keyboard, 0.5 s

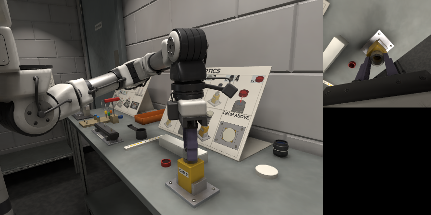R 53 191 400, 1 100 0, 6 0 -100, 33. Base. Camera 289, -1 22 98, 100 6 0

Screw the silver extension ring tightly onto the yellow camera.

> w1 e40 z15
